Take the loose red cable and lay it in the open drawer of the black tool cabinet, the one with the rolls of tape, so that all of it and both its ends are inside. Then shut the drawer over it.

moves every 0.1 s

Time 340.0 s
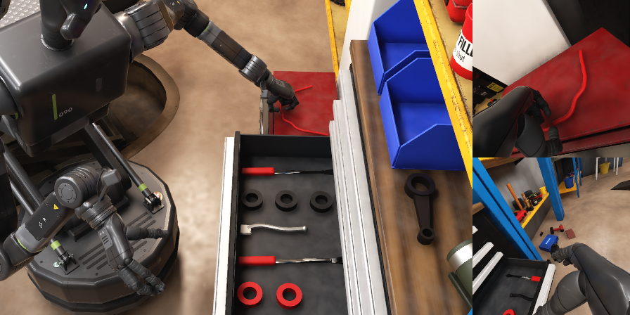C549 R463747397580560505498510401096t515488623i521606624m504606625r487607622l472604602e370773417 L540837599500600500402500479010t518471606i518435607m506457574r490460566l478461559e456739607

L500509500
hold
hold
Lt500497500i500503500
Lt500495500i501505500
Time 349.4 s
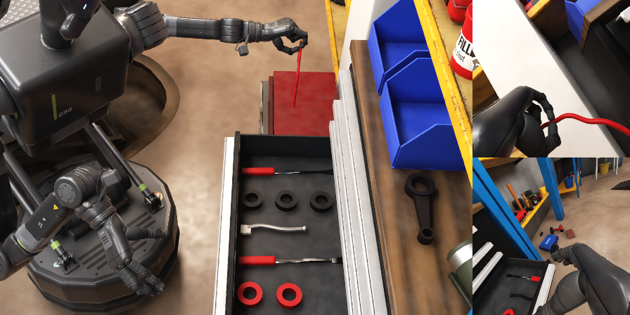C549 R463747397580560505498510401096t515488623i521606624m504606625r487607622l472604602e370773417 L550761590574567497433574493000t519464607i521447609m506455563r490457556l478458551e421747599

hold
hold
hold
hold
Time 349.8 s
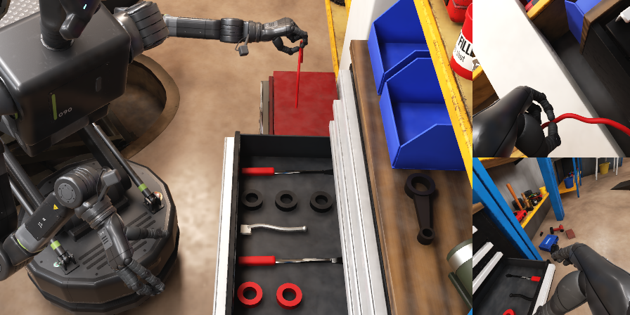C549 R463747397580560505498510401096t515488623i521606624m504606625r487607622l472604602e370773417 L550761590574567497433574493000t519464607i521447609m506455563r490457556l478458551e421747599

hold
hold
hold
hold
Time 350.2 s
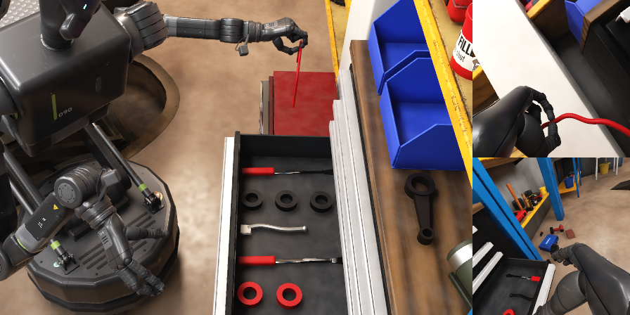C549 R463747397580560505498510401096t515488623i521606624m504606625r487607622l472604602e370773417 L550761590574567497433574493000t519464607i521447609m506455563r490457556l478458551e421747599

hold
hold
hold
hold
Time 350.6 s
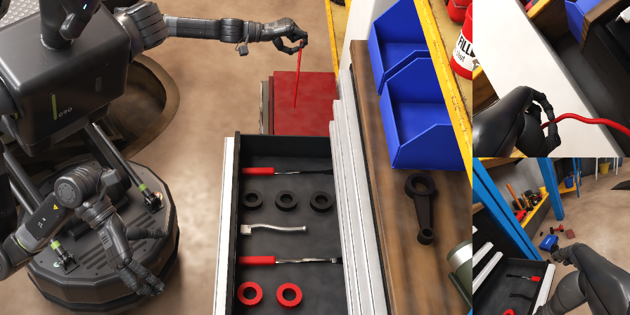C549 R463747397580560505498510401096t515488623i521606624m504606625r487607622l472604602e370773417 L550761590574567497433574493000t519464607i521447609m506455563r490457556l478458551e421747599

hold
hold
L501500488501499500500
L501499473502498500500
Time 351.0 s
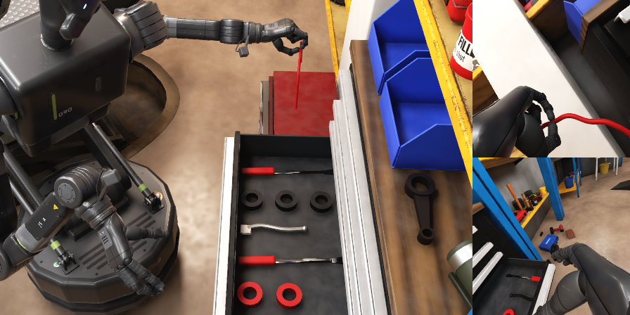C549 R463747397580560505498510401096t515488623i521606624m504606625r487607622l472604602e370773417 L550761588574567498433574494000t519464607i521447609m506455563r490457556l478458551e421747599

L501498455503497499500
L500498446504496499500
L499497439504495498500
L498497438504496499500e514541459
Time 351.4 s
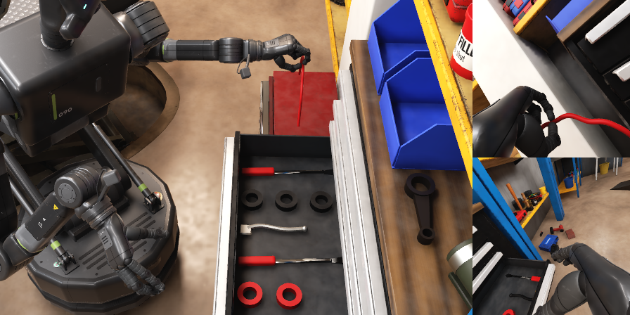C549 R463747397580560505498510401096t515488623i521606624m504606625r487607622l472604602e370773417 L550760567575565506435576494000t519464607i521447609m506455563r490457556l478458551e423761588

L496497438503497499500e515536458
L495498439502498499500e515528464
L492499439501498499500e517521473
L490499439e522513484
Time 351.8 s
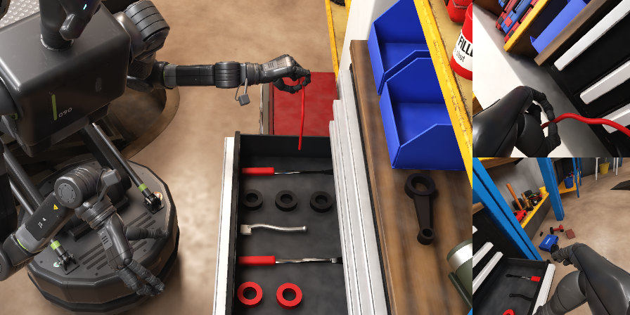C549 R463747397580560505498510401096t515488623i521606624m504606625r487607622l472604602e370773417 L548760543576564511436577494000t519464607i521447609m506455563r490457556l478458551e429773574

L489499440e527509492
L488499440e529510487
L487499441e531511481
L486500441e527514471
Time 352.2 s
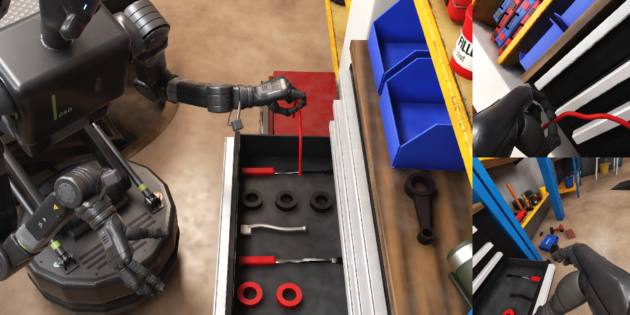C549 R463747397580560505498510401096t515488623i521606624m504606625r487607622l472604602e371773417 L544759523576564511436577493000t519464607i521447609m506455563r490457556l478458551e438776569

L486501441500500501500e529514467
L485504443500500502500e523513462
L481510447500500504500e521510467
L475519453499501506500e515507474
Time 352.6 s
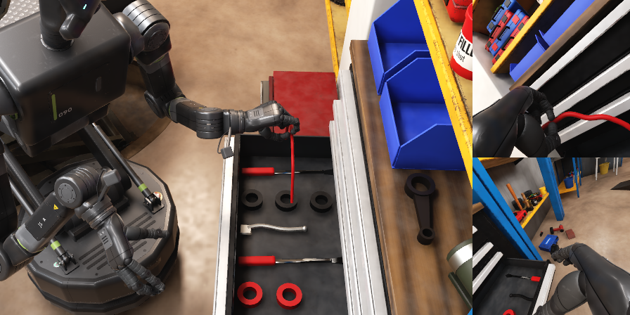C549 R463747397580560505498510401096t515488623i521606624m504606625r487607622l472604602e370773417 L538761501575565511435576493000t519464607i521447609m506455563r490457556l478458551e447781556

L471528465498501509500e509504486
L469535475498500511500e506501494
L467539482498500513500e499500497
L467541486499500513500e499500499
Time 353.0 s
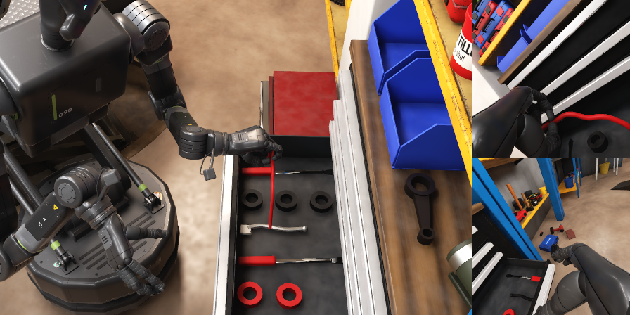C549 R463747397580560505498510401096t515488623i521606624m504606625r487607622l472604602e371773417 L524776488564576510424565492000t519464607i521447609m506455563r490457556l478458551e449782553

L467541488498500514500e495501498
L470540488498500514500e502500498
L486535490498500514500e507501494
L507528492498500513500e512501491
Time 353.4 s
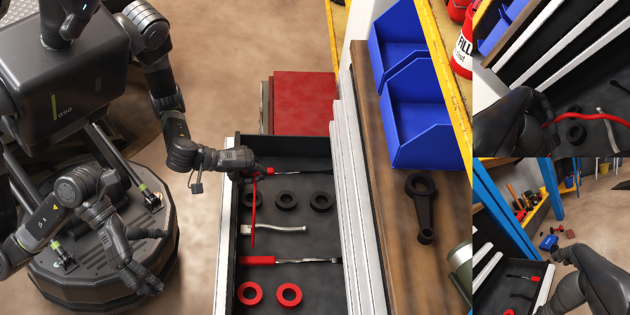C549 R462747397580560505498510401096t515488623i521606624m504606625r487607622l472604602e371773417 L515791484550586508414551490000t519464607i521447609m506455563r490457556l478458551e449782553

L527521495498500512500e513502487
L538515498498501511500e515501485
L541515500499501510500
L540518500499501510500
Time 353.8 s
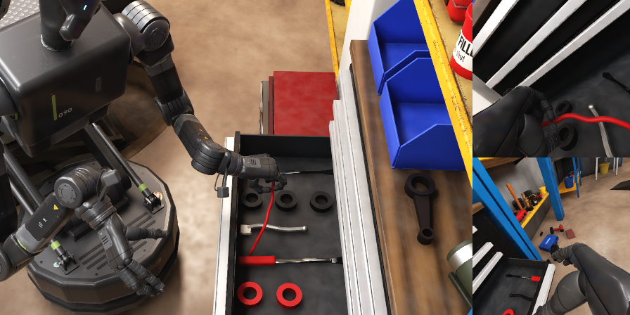C549 R463747397580560505498510401096t515488623i521606624m504606625r487607622l472604602e371773417 L528798482537593506408538490000t519464607i521447609m506455563r490457556l478458551e455782549

L537523500498501510500
L534527501498501510500
L530532501498500509500
L526533500498500508500
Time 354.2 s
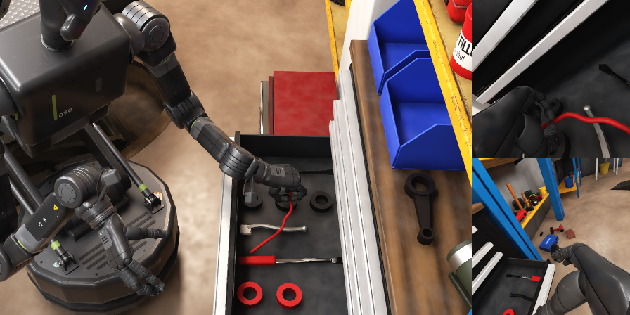C549 R463747397580560505498510401096t515488623i521606624m504606625r487607622l472604602e371773417 L540809482525597504404525490000t519464607i521447609m506455563r490457556l478458551e462781545

L521532500498500508500
L517527501498501507500e513497495
L510517501e510497497
L504506502499500501500
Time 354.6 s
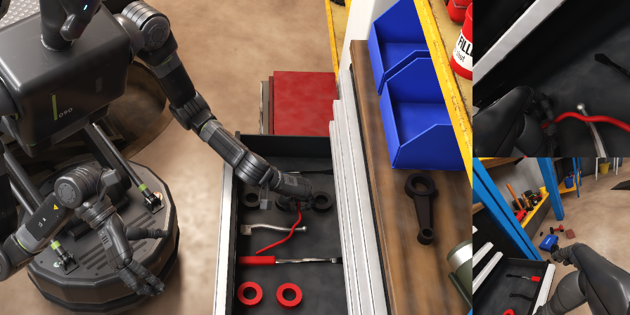C549 R463747397580560505498510401096t515488623i521606624m504606625r487607622l472604602e370773417 L545819482517598502402517490000t519464607i521447609m506455563r490457556l478458551e466781544

hold
hold
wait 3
L499499499
hold
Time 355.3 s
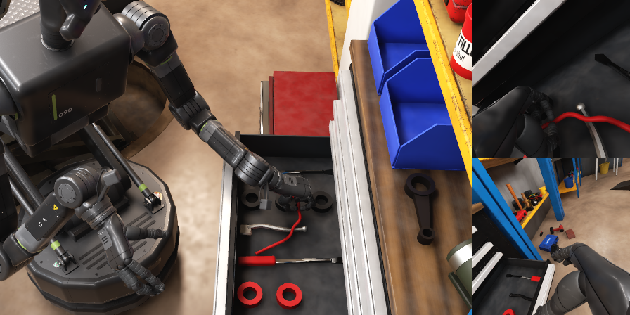C549 R463747397580560505498510401096t515488623i521606624m504606625r487607622l472604602e370773417 L545818481517598502402518490000t519464607i521447609m506455563r490457556l478458551e466780544

hold
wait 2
Lt500496497i499504496m500501503r500501502l500501501
L500499501t499502499i498496498m500502507r500501504l500501503
Lt499506501i498489499m500501507r500503507l501502507
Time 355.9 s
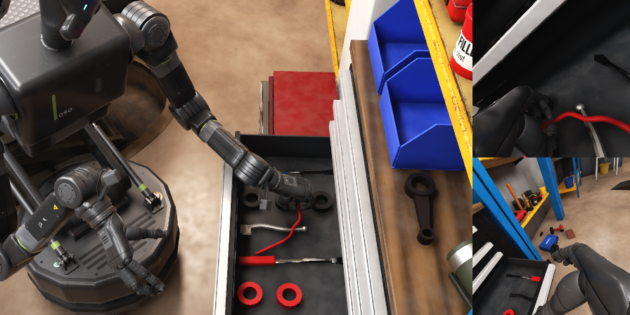C549 R463747397580560505498510401096t515488623i521606624m504606625r487607622l472604602e370773417 L545818481518598502402518490000t518465606i519445607m506457568r490458559l478460553e466780543

Lt500507501i498489500m500500506r500502507
Lm500500506r500501505
Lt500502499m500500504l500500502
Lt500500499r500500502l500500502
L500497501t499502500i499498500
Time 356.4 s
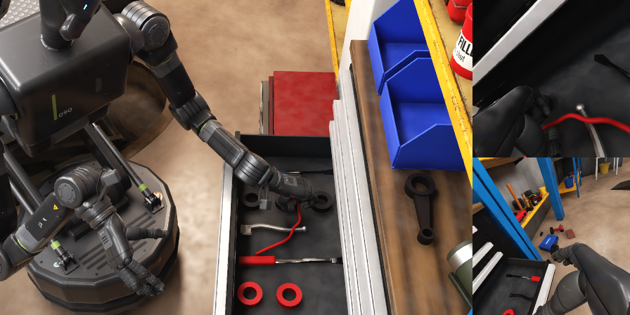C549 R463747397580560505498510401096t515488623i521606624m504606625r487607622l472604602e370773417 L545818481517598502402518490010t518471606i518435608m506457574r490460565l479461559e466780543

L500487501t499505500i499496500
L499473501
L499458500
L497447500
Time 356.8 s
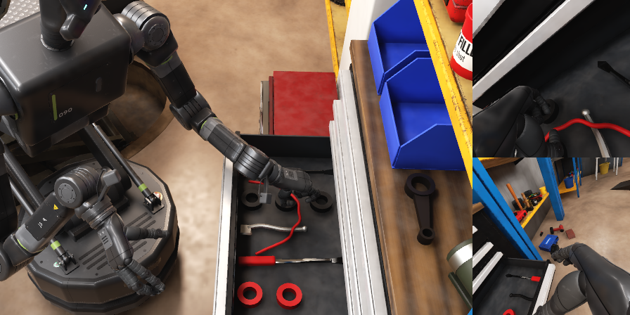C549 R463747397580560505498510401096t515488623i521606624m504606625r487607622l472604602e370773417 L545810481518598502402518490017t517476606i517431608m506456574r490460566l479461560e467780543

L491443500499501498500e511497496
L482445501498502496500e505498501
L468456500495505492500e491502511
L455468499493507488500e475505520
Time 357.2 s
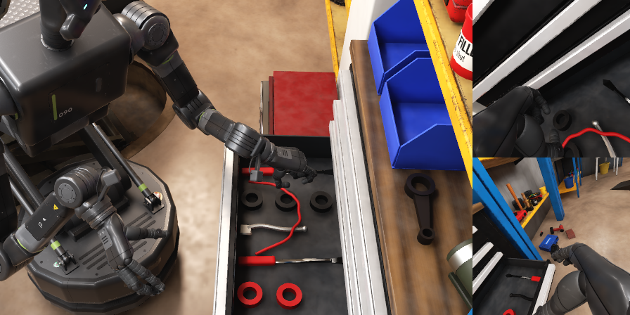C549 R463747397580560505498510401096t515488623i521606624m504606625r487607622l472604602e370773417 L539789481523597498403523492017t517476606i517431608m506456574r490460566l479461560e468780544

L445483499491508486500e462505531
L442491498491508485500e456501536
L442497498490508484500e454496539
L442498498490509484500e455492539
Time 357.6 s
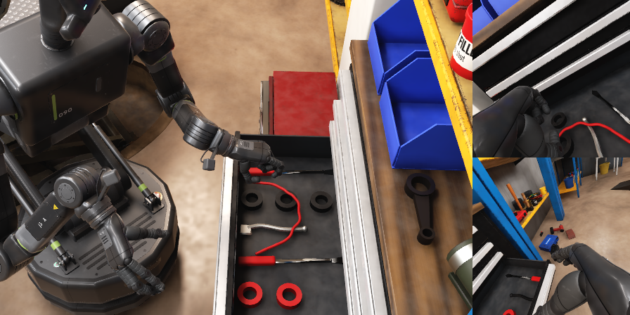C549 R463747397580560505498510401096t515488623i521606624m504606625r487607622l472604602e370773417 L518783480541590484409541498017t517476606i517431608m506456574r490460566l479461560e453780558

L443499498490509484500e459488538
L446499498491509485500e465486533
L454499498492507487500e473487526
L465500499494506490500
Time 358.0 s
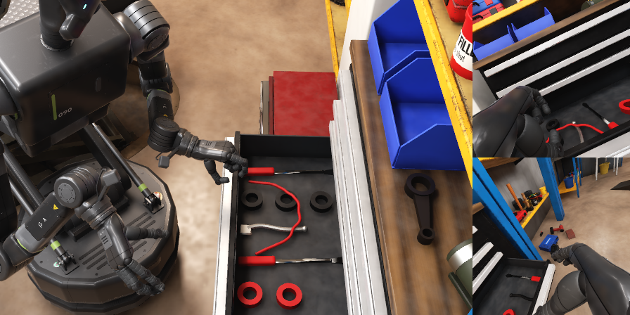C549 R463747397580560505498510401096t515488623i521606624m504606625r487607622l472604602e371773417 L499782478555578470419558502017t517476606i517431608m506456574r490460566l479461560e439775571

L480500499
L492501500498502498500
hold
hold
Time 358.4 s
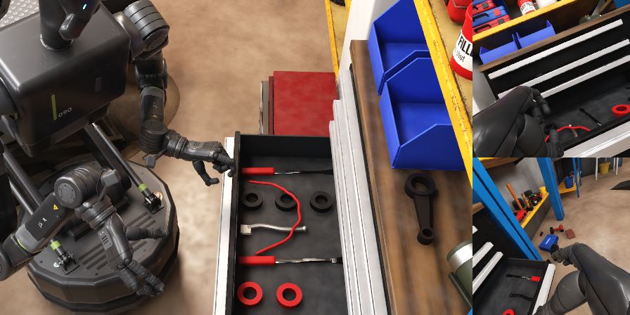C549 R463747397580560505498510401096t515488623i521606624m504606625r487607622l472604602e370773417 L494782478558574465422562502017t517476606i517431608m506456574r490460566l479461560e436774574

hold
L487504502500500499500
L474509503500499498500
L459517504499499496500
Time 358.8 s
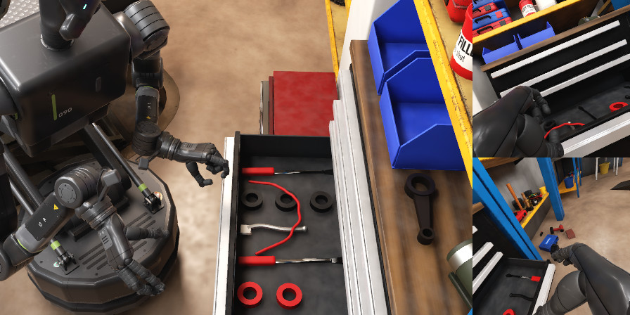C549 R463747397580560505498510401096t515488623i521606624m504606625r487607622l472604602e370773417 L488784478559573466423564502017t517476606i517431608m506456574r490460566l479461560e433773575

L455524504498499496500
L462536503499499496500
L475545502e496502495
L492551502
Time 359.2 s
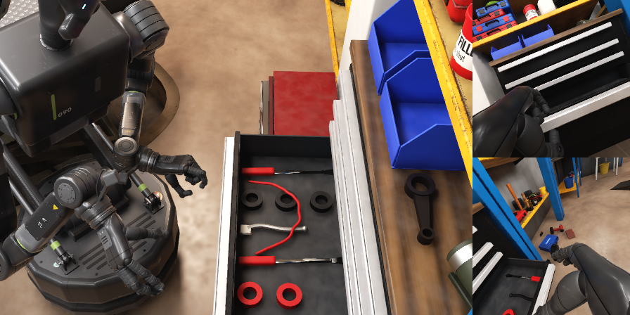C549 R462747397580560505498510401096t515488623i521606624m504606625r487607622l472604602e370773417 L475798479563569465426567500017t517476606i517431608m506456574r490460566l479461560e427771575

L504549501
L518537501
L527521500
L534508500
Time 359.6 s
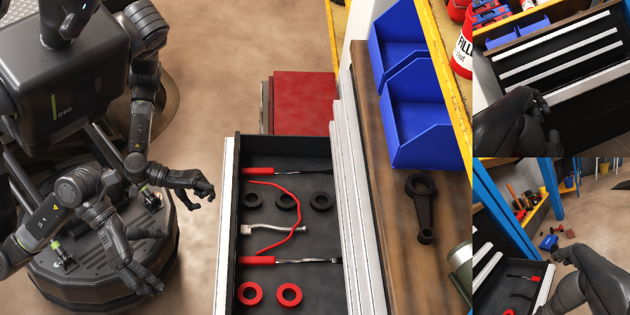C549 R463747397580560505498510401096t515488623i521606624m504606625r487607622l472604602e370773417 L482811479563569465426567500017t517476606i517431608m506456574r490460566l479461560e432774573

L537502499499500500500
L543500499499499499500
L552500499500498499500i500497501
L558500499500498499500i499496501
